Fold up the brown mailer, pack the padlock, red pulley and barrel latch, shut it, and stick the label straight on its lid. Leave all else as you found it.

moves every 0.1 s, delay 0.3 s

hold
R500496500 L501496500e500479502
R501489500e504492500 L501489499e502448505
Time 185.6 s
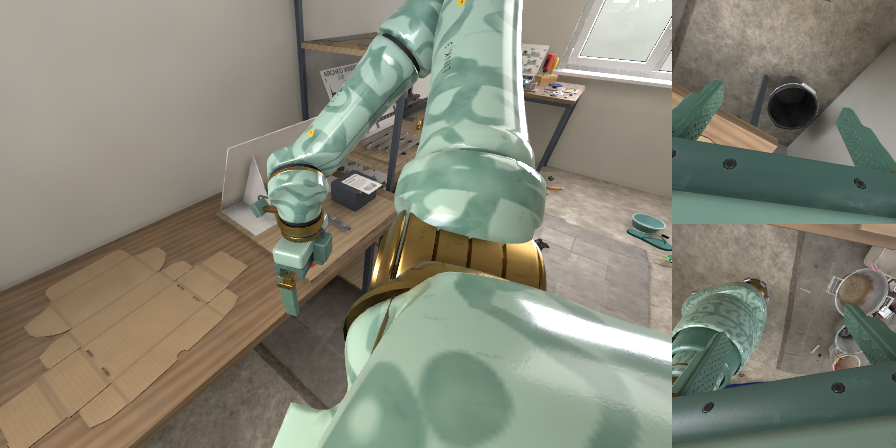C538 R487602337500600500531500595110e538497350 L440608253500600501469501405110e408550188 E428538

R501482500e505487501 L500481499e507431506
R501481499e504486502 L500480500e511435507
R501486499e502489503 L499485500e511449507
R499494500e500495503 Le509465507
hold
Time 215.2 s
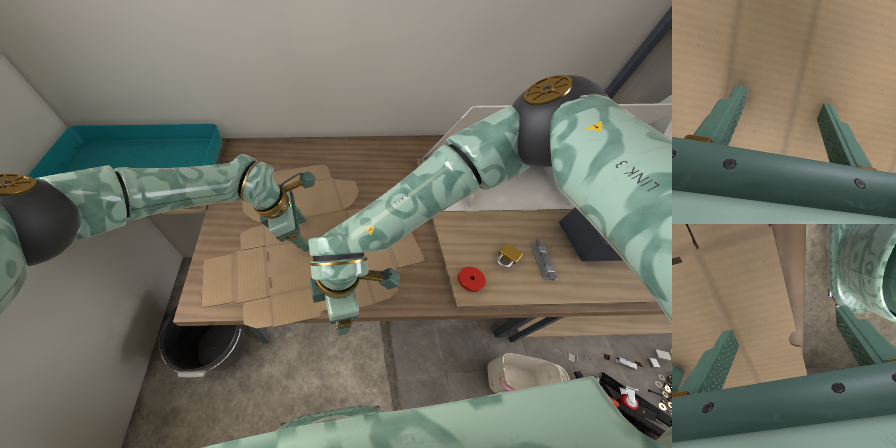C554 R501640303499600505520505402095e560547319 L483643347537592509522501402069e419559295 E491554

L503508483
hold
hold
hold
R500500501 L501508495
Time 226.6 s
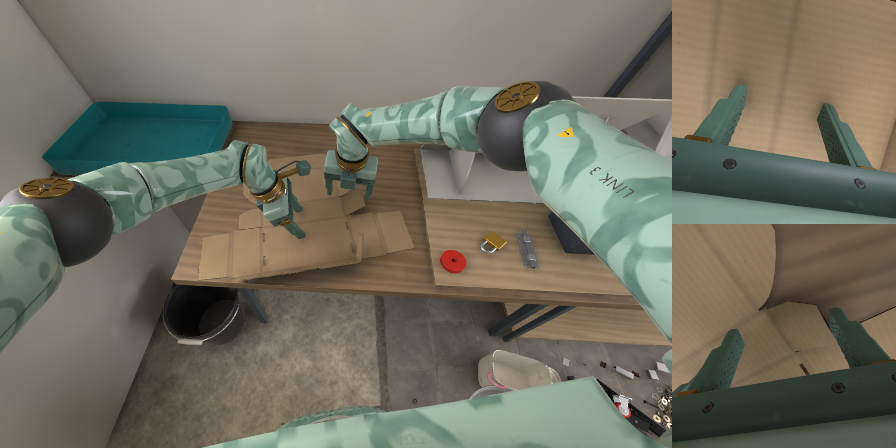C554 R508636374498599514598505482084e552548319 L480643357537593506514501401070e428561297 E491554

R496509499500500503500
R493501499501500505500
R493492500502500509500
R493486499502500513500
R489481498502500516500
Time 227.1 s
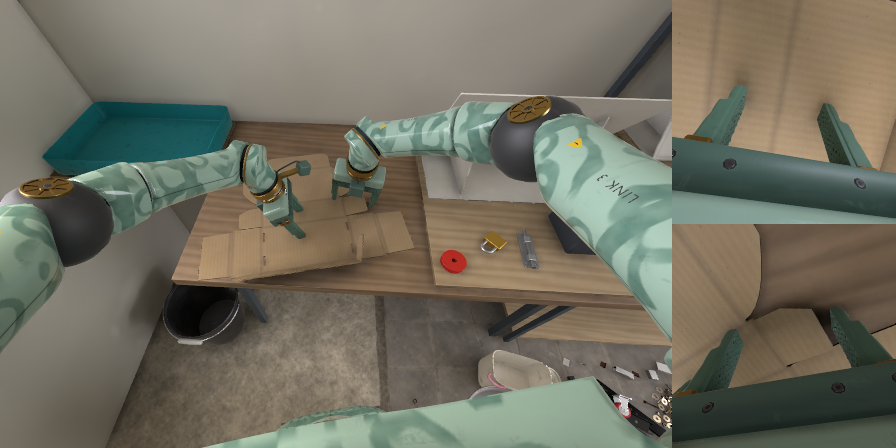C554 R511642374490598516598512482086e558552319 L480643357537593506514501401070e428561297 E491554

R484480497502500516500
R479481496501500510500
R480484496500500504481
R483491496500500501500
R487498496500500500481
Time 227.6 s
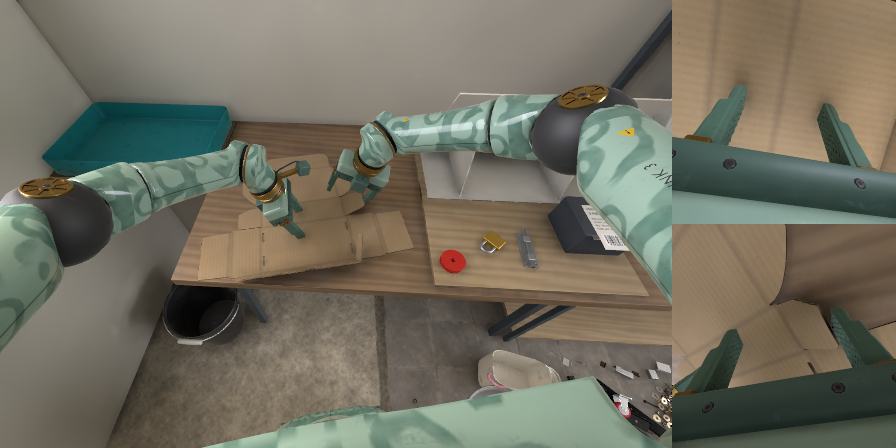C554 R506634373469593520592534483087e569549319 L479643357537593506514501401070e427561297 E491554

R488505495
R487509496500500500490
R487513495
R490514497
R492513498
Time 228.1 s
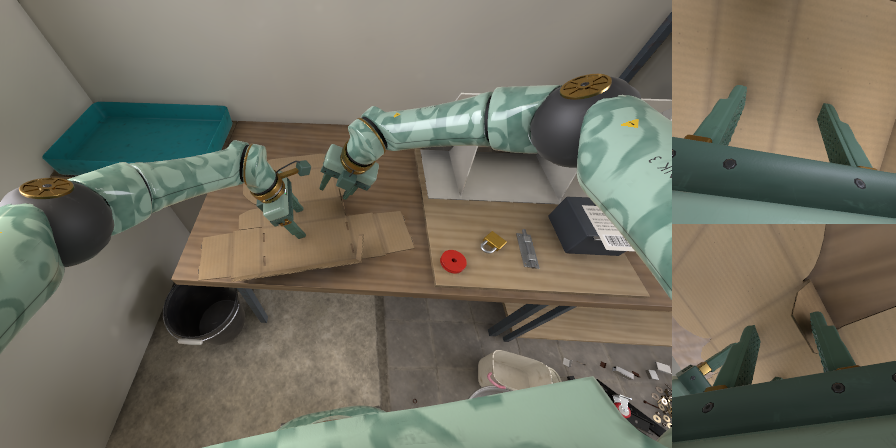C554 R498630371466592521591537483050e567547320 L480643357537593506514501401070e428561297 E491554

R494510499
R496504500
R499496501500500500510
R503482502e506484503
R510471503500500500507e514474503
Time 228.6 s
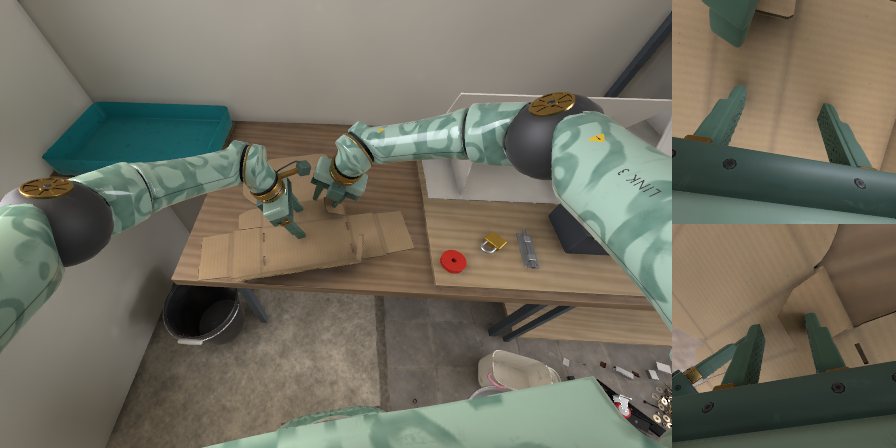C554 R493636369466592521591537483040e562551319 L480643357537593506514501401070e428561297 E491554

R523471500499496496500
R536479495498492492509
R541492490497490490500
R541503486496489490510
R539515482495489490500
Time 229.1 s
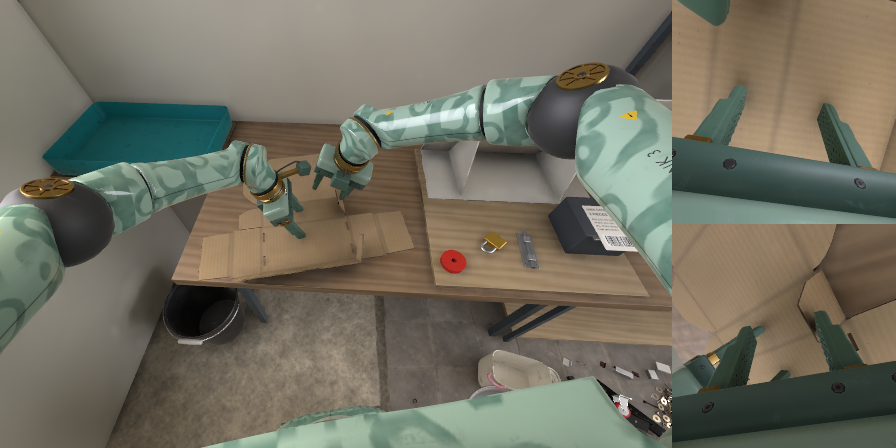C554 R498627369468593520592535485058e567543320 L480643357537593506514501401070e428562297 E491554

R538523479494490490510
R537526478494490490500
R536526478494490491508
R533525480495490492500e513511496
R528524483496492493500e511513496
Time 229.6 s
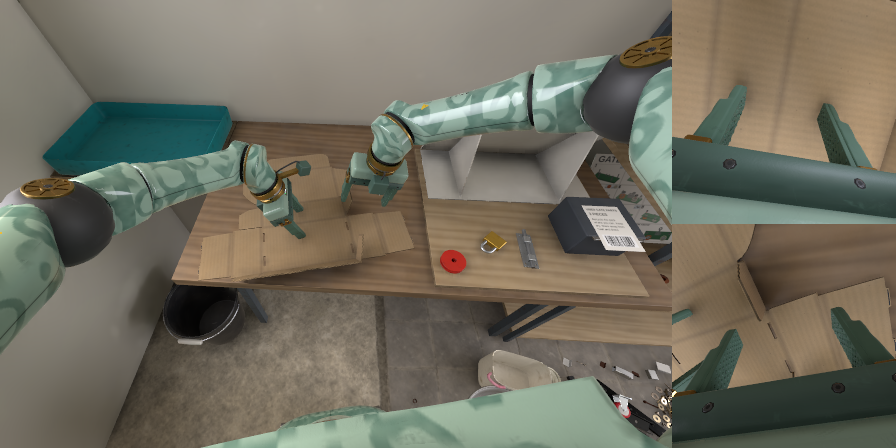C554 R518630361482598509598518502087e577538319 L480643357537593506514501401070e428561297 E491554

R517521490497495495500e503513498
R505516497
R499509500
R499504500
hold
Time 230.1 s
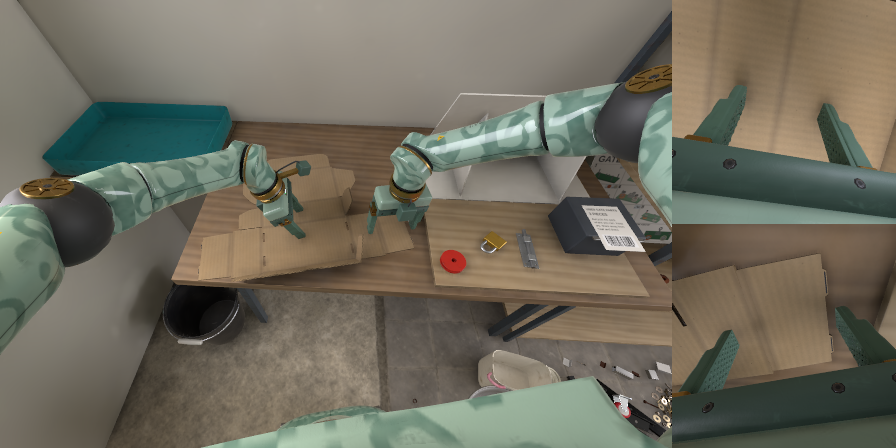C554 R534642352494600500598506516095e582544317 L480643357537593506514501401070e428561297 E491554

hold
R496502501
R493501501
R492500501
R494500501500500501497
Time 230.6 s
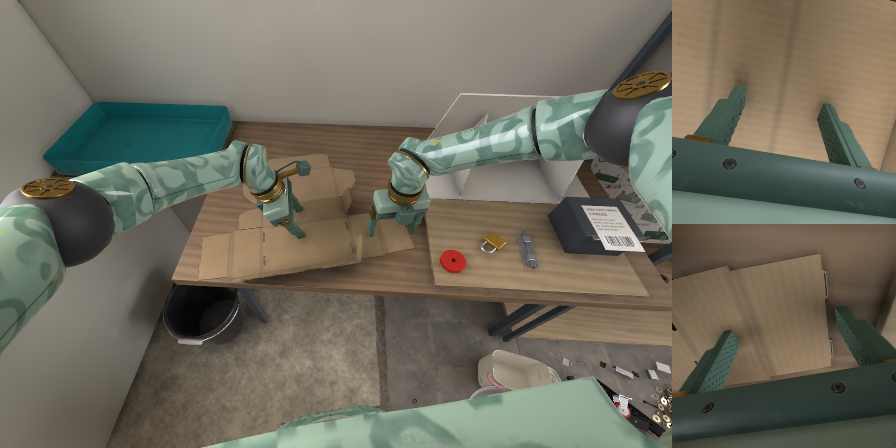C554 R534644352496600500599504517095e581545318 L480643357537593506514501401070e428562297 E491554

R497498501500500501496
R497494500
R495490500
R494488500
R492485499
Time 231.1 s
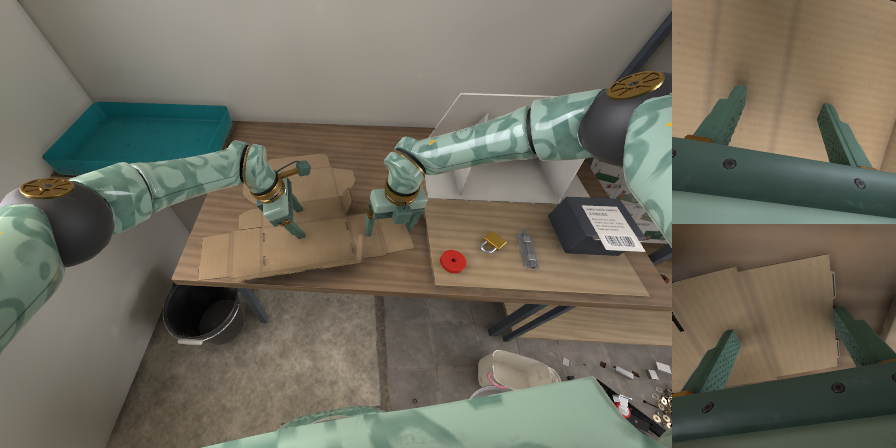C554 R532644352496600499599504516092e580545318 L480643357537593506514501401070e428561297 E491554

R489482499
R486481499
R485483499
R489489499
hold
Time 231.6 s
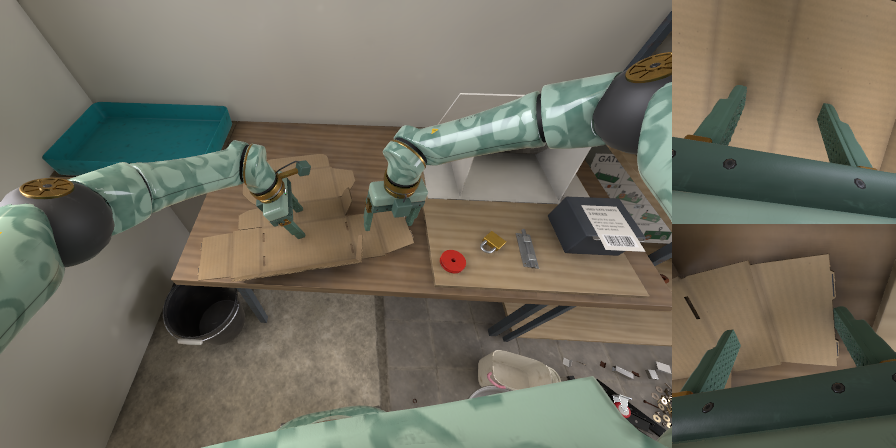C554 R531637351496600500599504516092e580540318 L479643357537593506514501401070e428561297 E491554

hold
hold
hold
hold
R510514503499500504503
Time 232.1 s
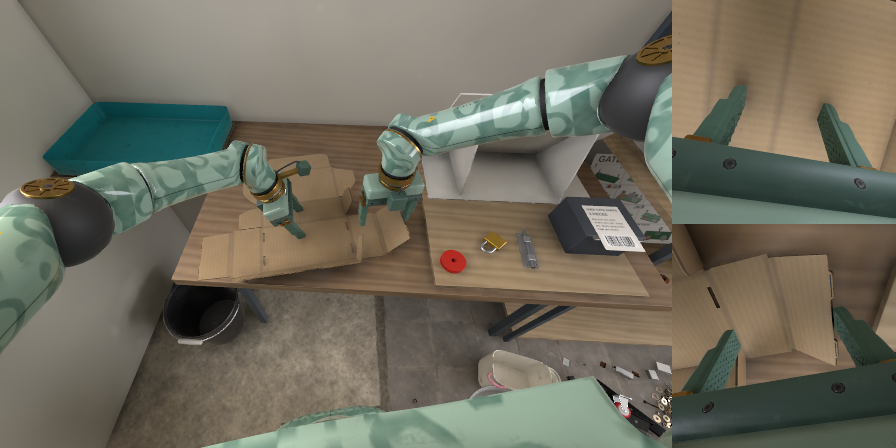C554 R528632351496600499599504516092e580537318 L480643357537593506514501401070e428561297 E491554

R521527504499500507500
R517529503
R505521501500500503500
R495510500499500503500
R493499500499500505500
R492489499499500509500
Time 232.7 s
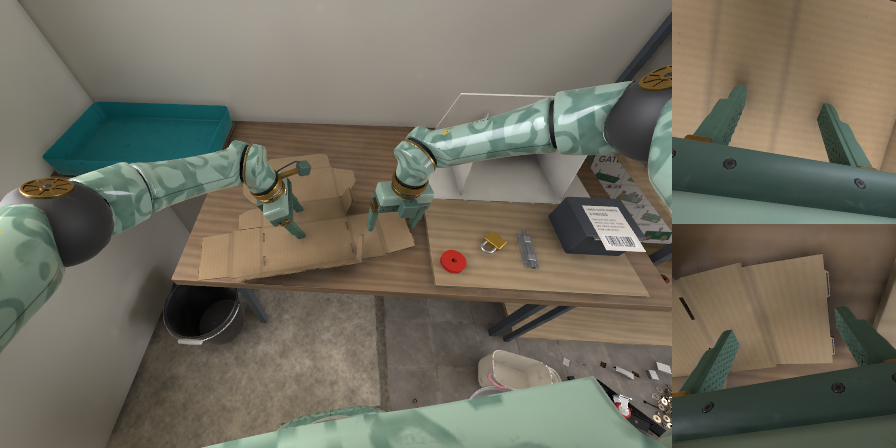C554 R533640352490600498598510516095e584543316 L480643357537593506514501401070e427561296 E491554

R492481499498500513500
R487476498497500516500
R483476497497500516484
R481485498498500513500
R483495498498500510478
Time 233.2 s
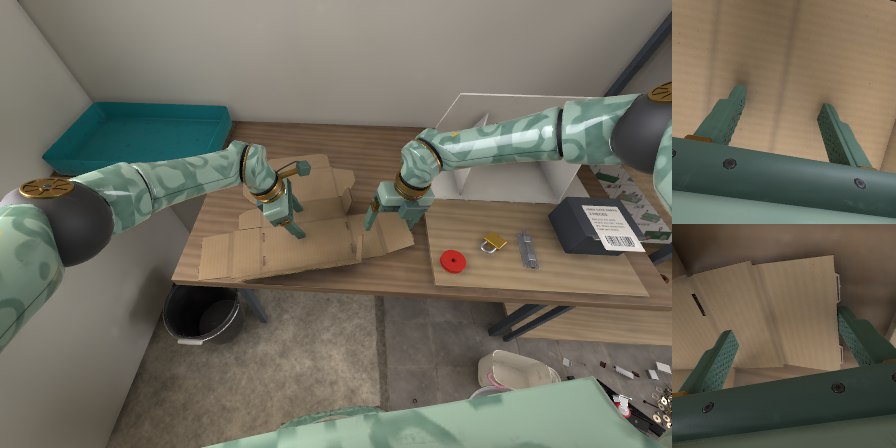C554 R531638352478597497596522516095e589545315 L480643357537593506514501401070e428561296 E491554

R487493499498500507500
R490484499499500503489
R487478499500500500500
R483478498501500497491
R478480497501500496500
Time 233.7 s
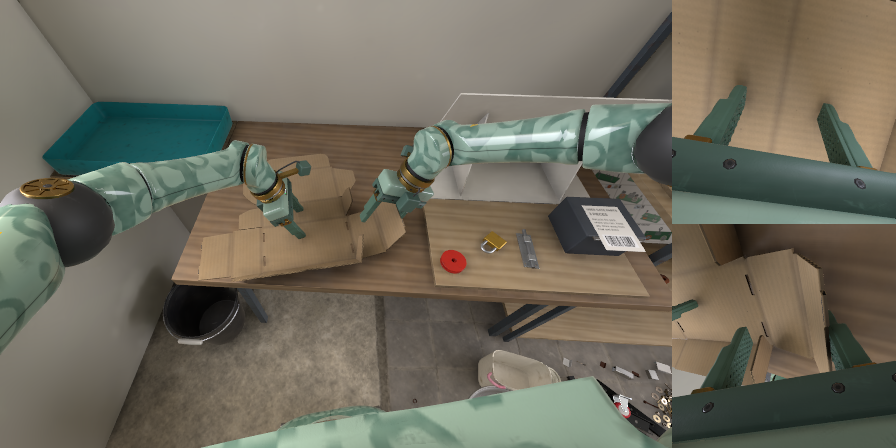C554 R523631350458590493589543515066e594547312 L480643357537593506514501401070e428561296 E491554

R474484496500500495500
R470489496500500495500
R468494496501500496500e470489510
R469499496501500497500
R474502497501500497497
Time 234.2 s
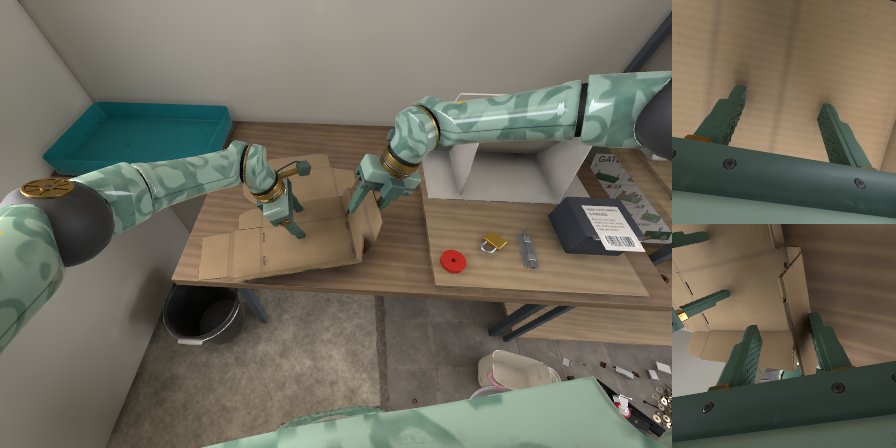C554 R513620348462592494591538515046e589540315 L480643357537593506514501401070e428561297 E491554

R486501499
R500497501500500499505
R518487504500500497500
R529478506501500494507
R522475510501500491500
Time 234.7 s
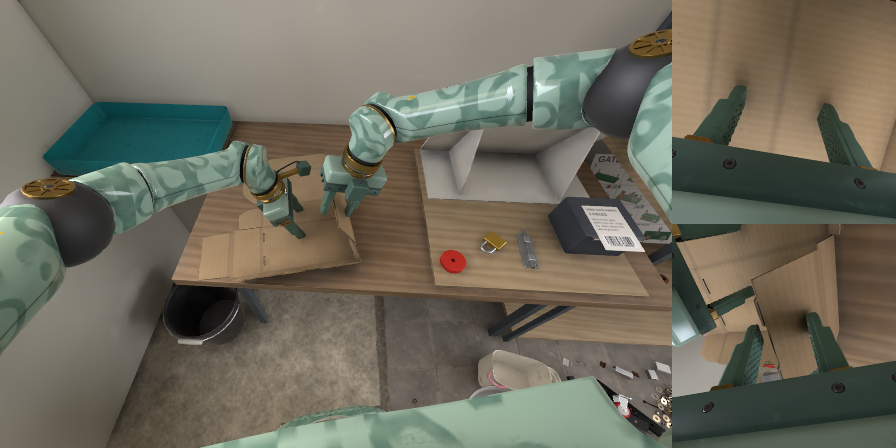C554 R500619346468595495593532515043e576537319 L480643357537593506514501401070e428562297 E491554

R508479513501500490508
R492492519501500490500
R482507524501500491506
R478520526501499493500
R481526525501499496500
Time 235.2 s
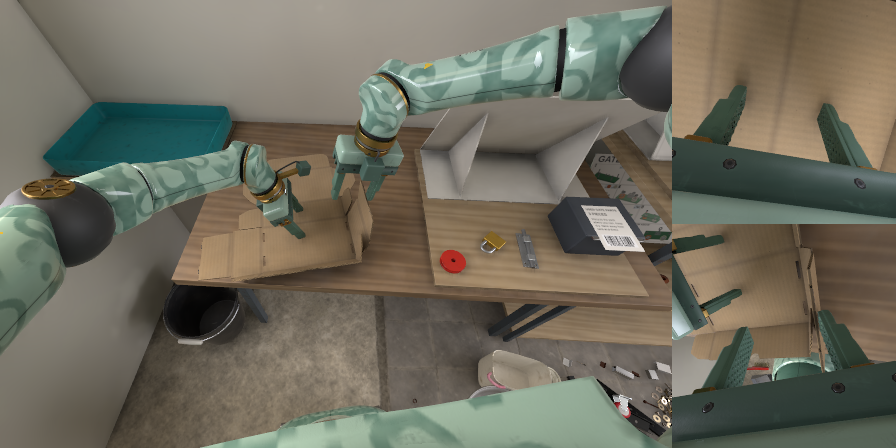C554 R508609350479598497597521516064e577528319 L480643357537593506514501401070e428562297 E491554

R489519516
R496508506
hold
hold
hold
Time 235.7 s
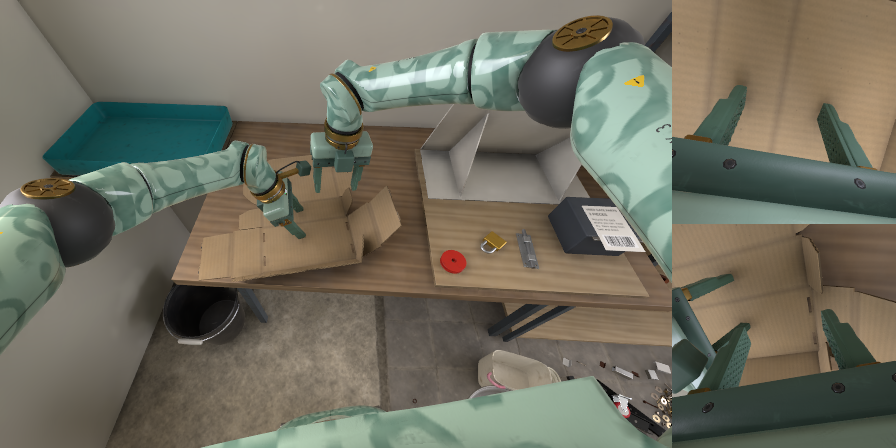C554 R500617361490599497598510517070e558535320 L480643357537593506514501401070e428561296 E491554

R500501501
R500502502
hold
hold
hold
L500491497
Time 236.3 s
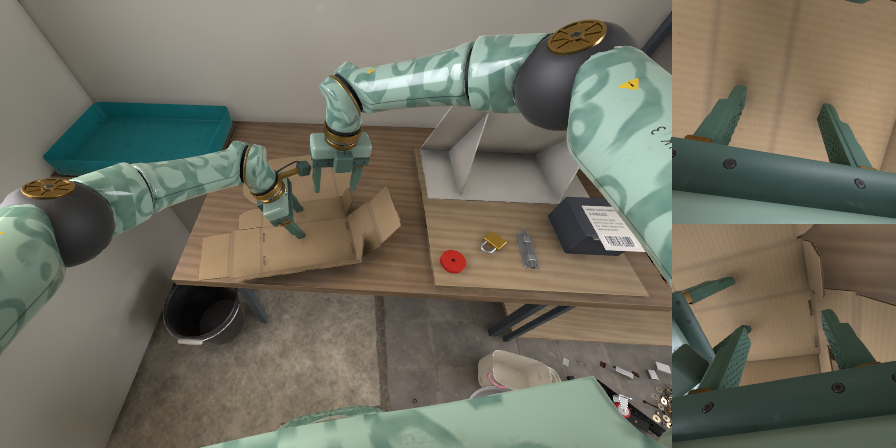C554 R500617361489599498598511517070e557535320 L480643357537593506514501401070e428562297 E491554

R498503501501500499500 L498474495500501501490
R487515504506501497500 L490465490
R476530506510501494500 L481470481501501501477
R475546505509500493500 L478471476503503500500
R479545504507500494500 L471481472501504501487
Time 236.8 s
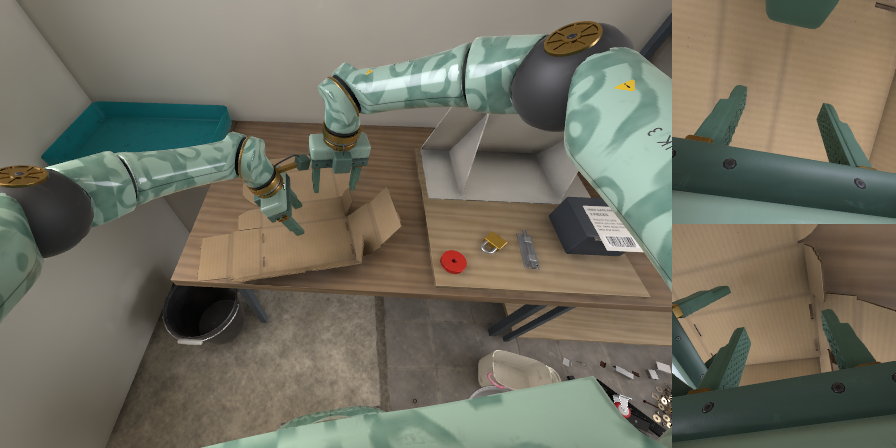C554 R498617361490599499598510517070e557535320 L478637355536593505514500401060e424557296 E491554

R491541503505500496500 L468484470500503502500
R497536500 L468484469501503502487
R500527499 L467484469
R500520499 L468486468500503501492
R500511500 L479492463502504502500
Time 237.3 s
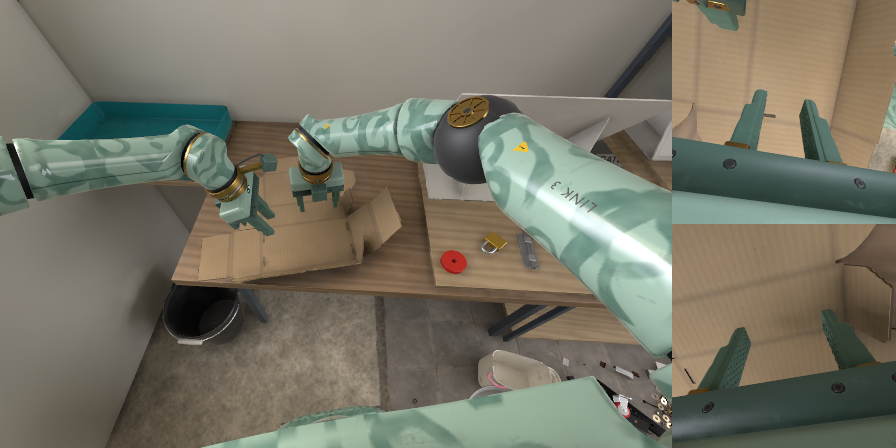C554 R490639364498599511599500517070e540550316 L464625342535593506510503400021e403546290 E491554

L491500459504505503495
L496504457504505503500
L497504459504505503495
L498508464504504503500
L500515471504503502500
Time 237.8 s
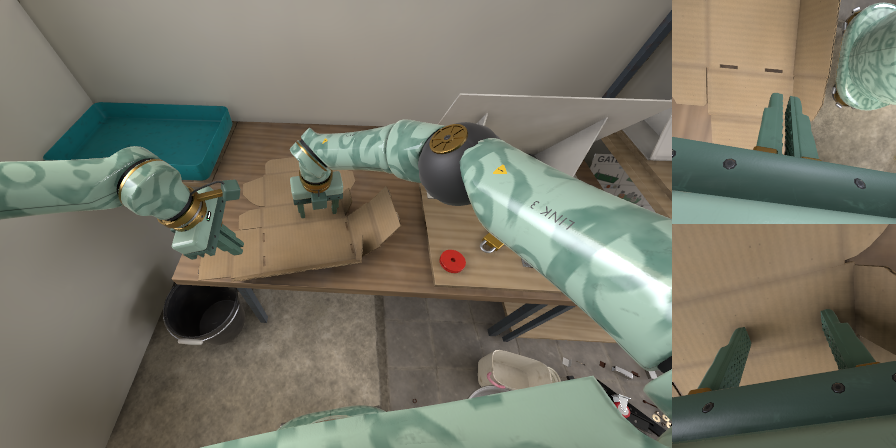C554 R489644365497599512599501517069e536556314 L453622323532594509503509400005e386539279 E491554

L503527485502502501500
L504535499
L498527512500502501500e512512512
L492513521500504502500
L492504525501506502500
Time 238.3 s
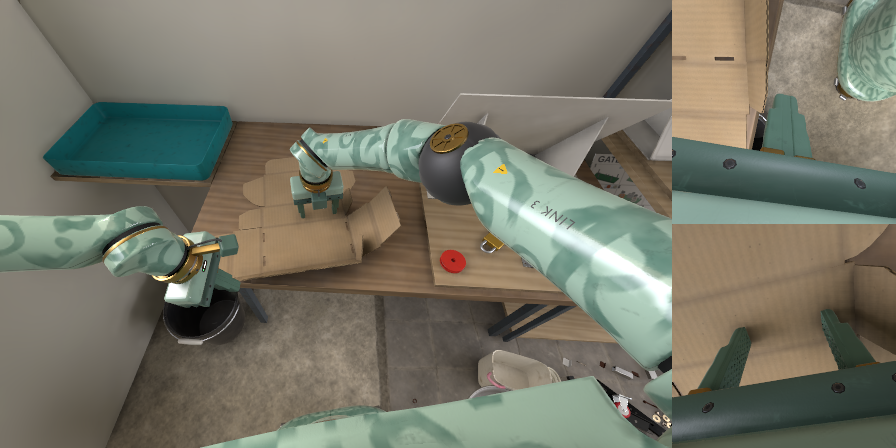C554 R489644365497599512599501517069e537556314 L454630309529595514497515401000e380542273 E491554

L495503527502508502500
L500504527503509501500
L506504527503509501500
L513505525503509501500
L519505522503509501500
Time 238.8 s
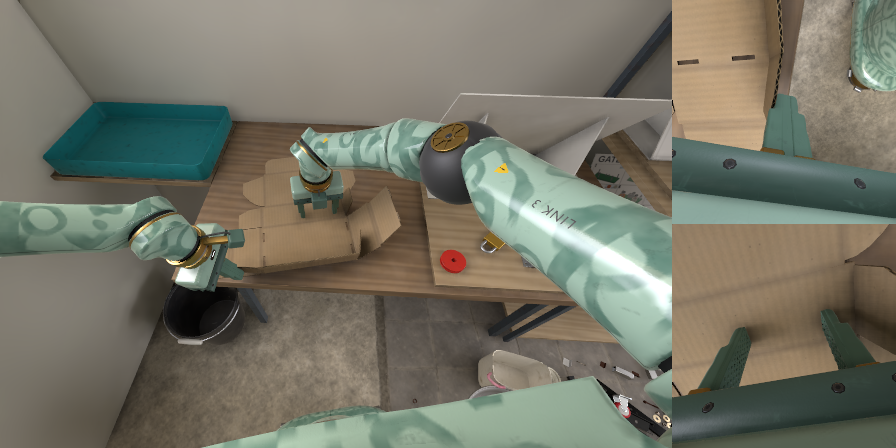C554 R489644365497599512599501517069e537556314 L451636320527595513486517402000e386544278 E491554

L522506516503509501500
L523505509503508502500
L521504504503508502500
L517502500502509501500
L511501498502509501500
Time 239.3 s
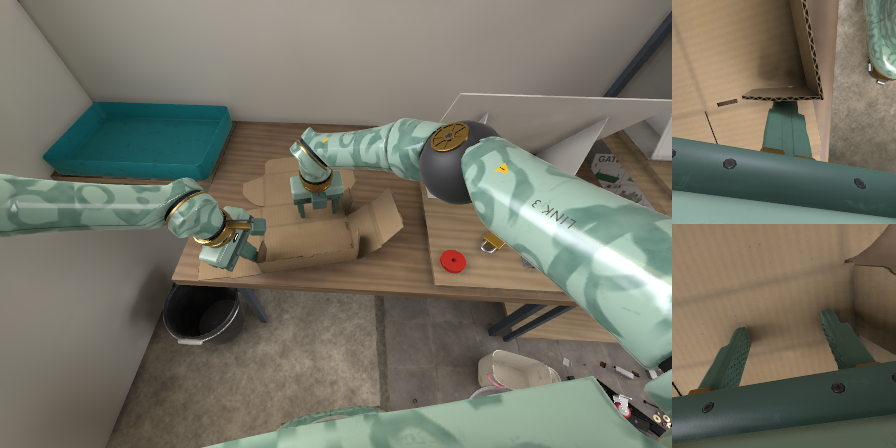C554 R489644365497599512599501517069e537556314 L460638330528595513470521407000e395546286 E491554

L507500498503509501500
L502498498503509500500
L495492500502509500500
L486477502502509501500
L480464506502509502518
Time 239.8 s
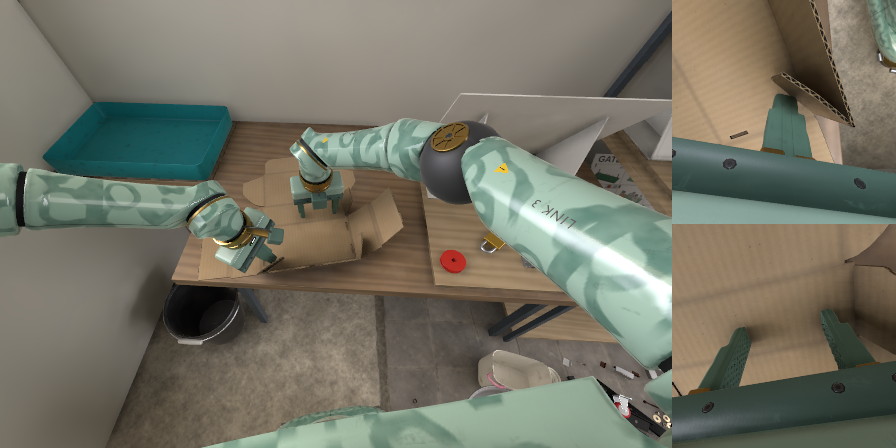C554 R489644365497599512599501517069e537556314 L466639329527595513454525415000e401547290 E491554

L480467513499512504500
L482477521496514507538
L484487529497515509500
L485495535499514510523
L484505541502513512500
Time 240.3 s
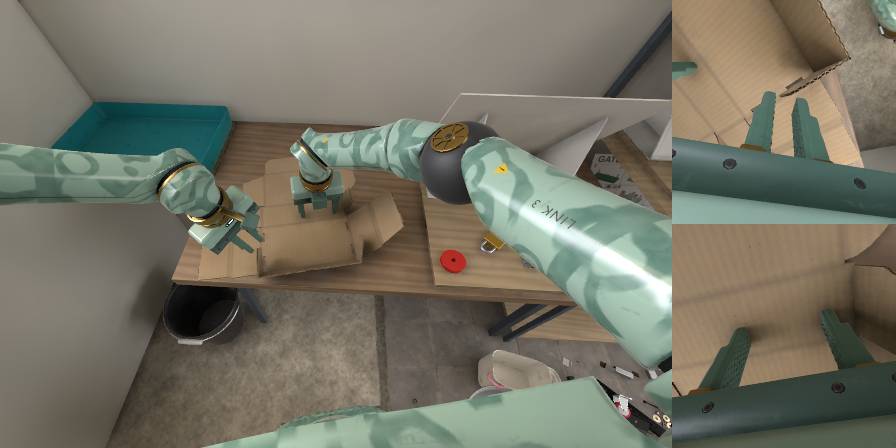C554 R489644365497599512599501517069e537556314 L459625332525596510437524426032e396537288 E491554

L483512547505512513521
L484518548507511512500
L485523545507510511500
L489532530506506508500
L494540515504503505500
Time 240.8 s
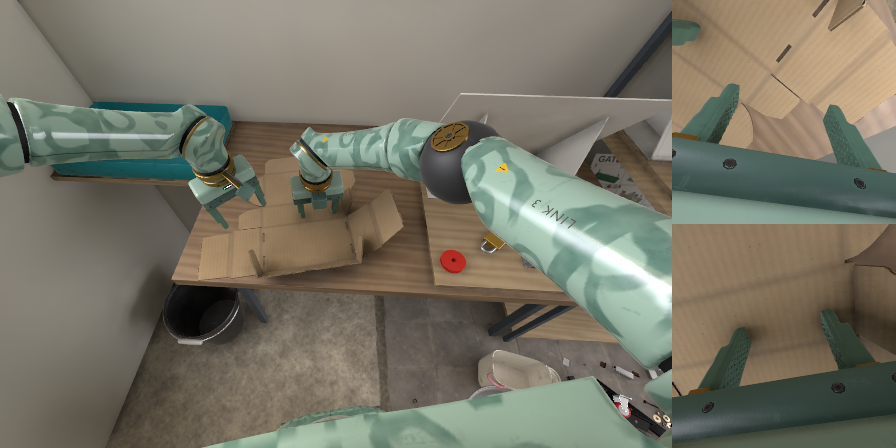C554 R489644365497599512599501517069e537556314 L450626353507599509418510443082e409536295 E491554

L498536505
L500526502501500501503
L501514501
L500506501
hold
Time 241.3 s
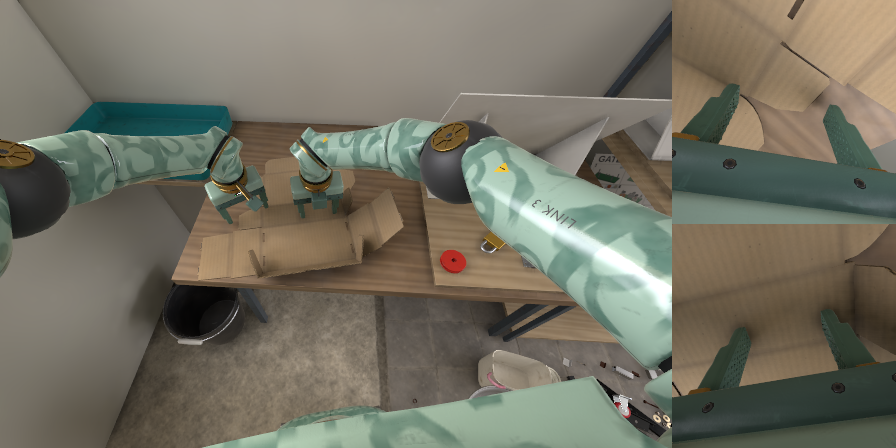C554 R489644365497599511599501517069e537556314 L446642363498599514413505451083e422550298 E491554

hold
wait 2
L503502502
L505500503
L507500503
L505500503500500499500
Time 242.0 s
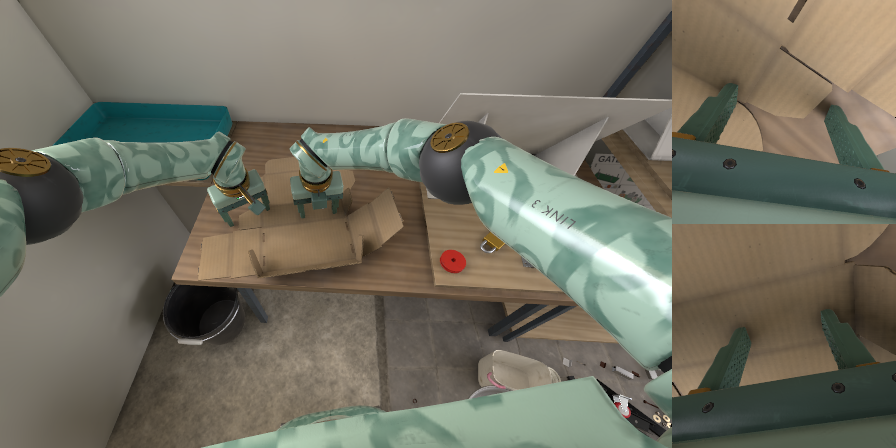C554 R489644365497599512599501517069e537556314 L446644363497599515413505450085e424553298 E491554

L504501502
L503500501500500500497
L502498501
L504496502
L504493502
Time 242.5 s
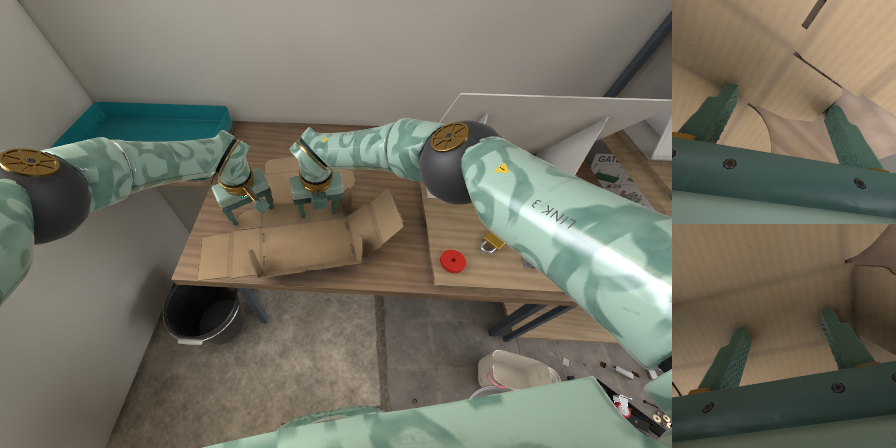C554 R489644365497599512599501517069e537556314 L449643364498599515413506451086e426553299 E491554

L505491502
L507488502
L508486502
L507491502
hold
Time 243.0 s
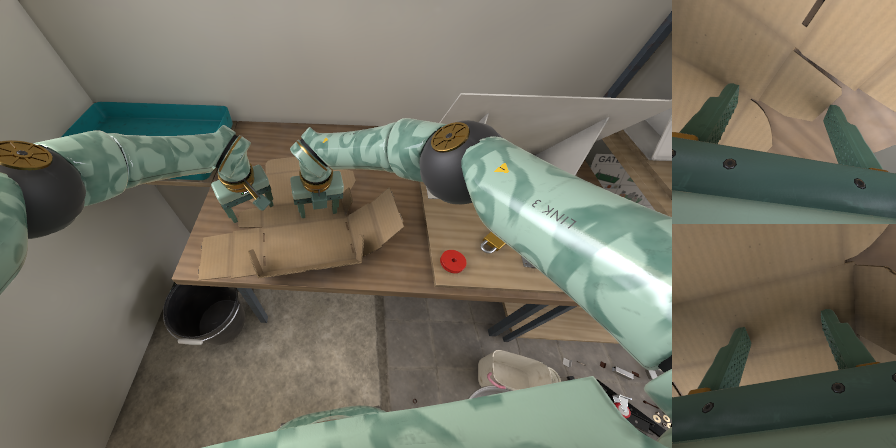C554 R489644365497599512599501517069e537556314 L449640364497599515413505451084e425551299 E491554

hold
hold
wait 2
L495506500501500496500
L489511499503500494500
L490516499503500495503
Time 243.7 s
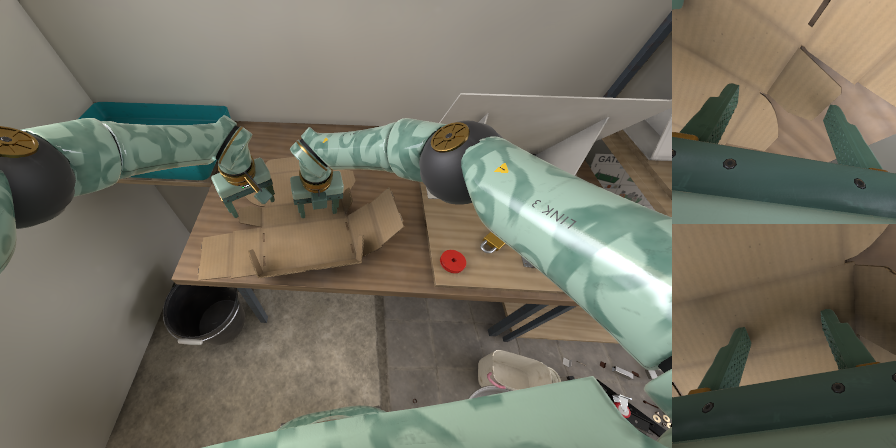C554 R489644365497599512599501517069e537556314 L451636365497599515413504451083e425548300 E491554

L497516501501500497500
L504510501501500497500
L507501502502500496500
L506492501504500492500
L507485502506500488500
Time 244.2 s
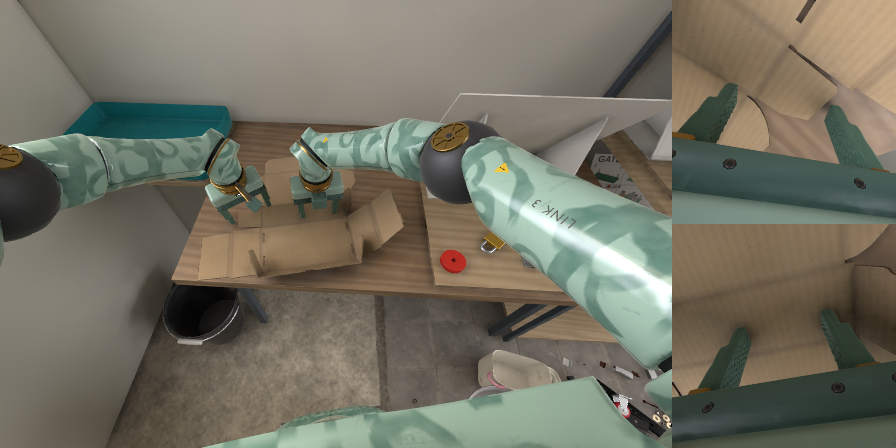C554 R489644365497599512599501517069e537556314 L448642364503598518414511451086e420551298 E491554

L511482502508500486500
L516481503507500486500e479492493
L520481503504500491500e492491498
L519484504501500497482e502491502
L516491503e507494504
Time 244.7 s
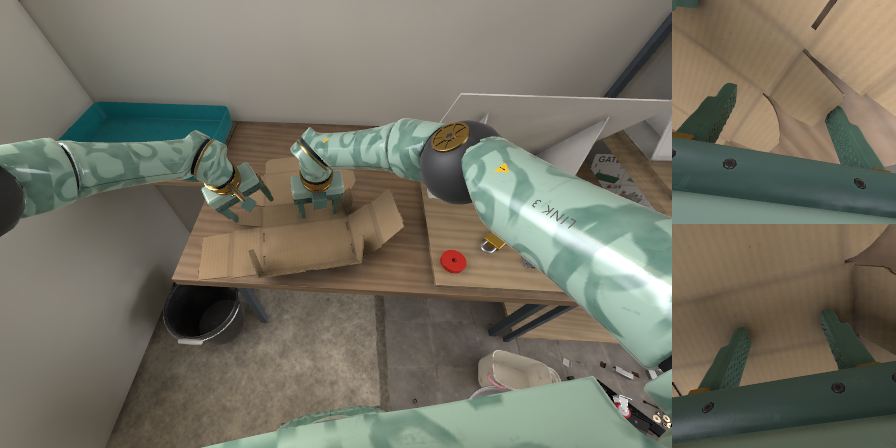C554 R490644365497599512599501517069e537556314 L451637365518595527417529453087e411550295 E491554

L513499501500500499481
L514505500
L514509500500500500490
L513513500
L510515501
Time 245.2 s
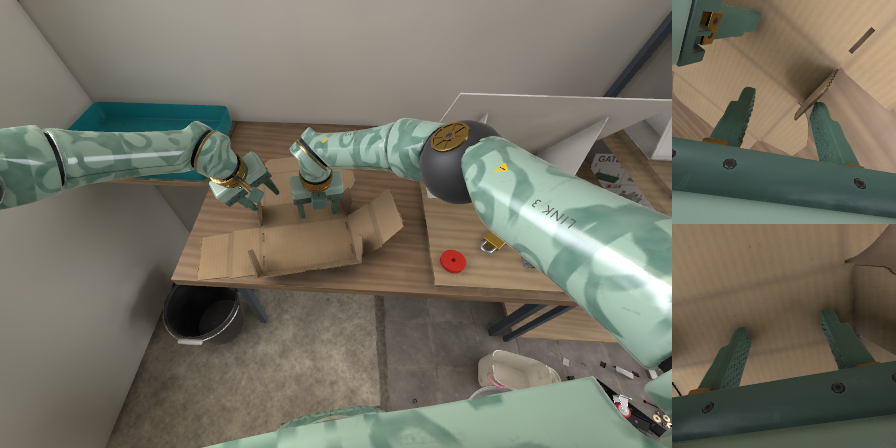C554 R489644365497599512599501517069e537556314 L460630365525592530419537455050e411546295 E491554

L508514501
L506511501
L504505501
L501496502500500500510
L496481502
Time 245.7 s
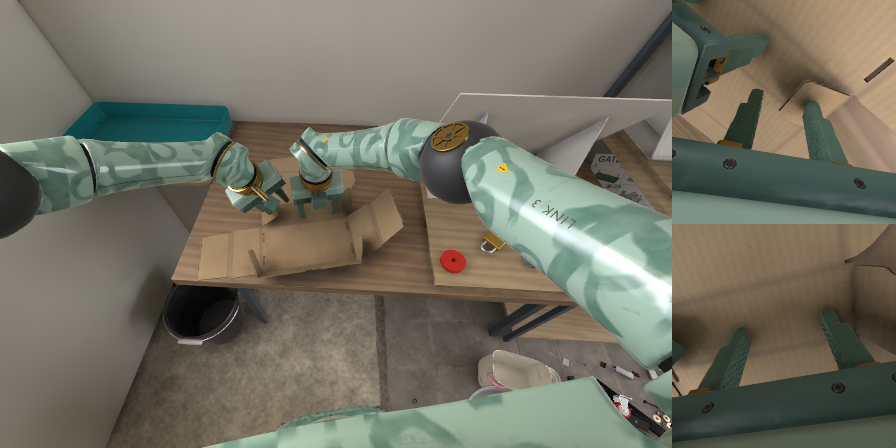C554 R489644365497599512599501517069e537556314 L466636365525592530419537455040e416550297 E491554

L490471500500500500507
L479472492498504503500
L467480484496508507509
L464492478494510509500
L466504474493510508510
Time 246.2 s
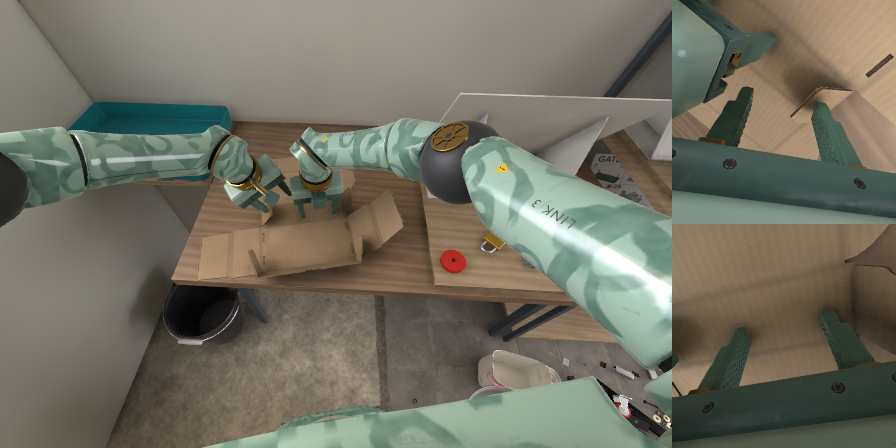C554 R489644365497599512599501517069e537556314 L465630365525592531419537455058e414546297 E491554

L469516471492511508500
L471523469491511507510
L472527468491510507500
L472527468491510507508
L475525471492510507500e491510493
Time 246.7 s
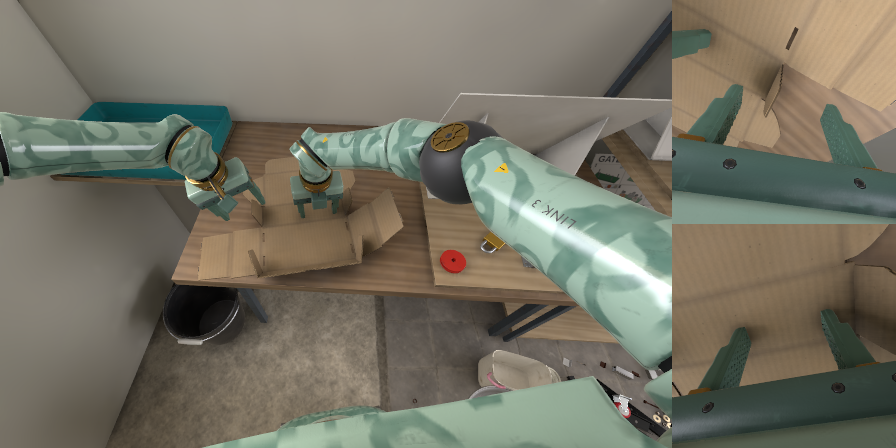C554 R489644365497599512599501517069e537556314 L449627353516597518408522467077e403538292 E491554

L478524475493508506500e492511493
L488521485496505503500
L496517495
L500510500
hold
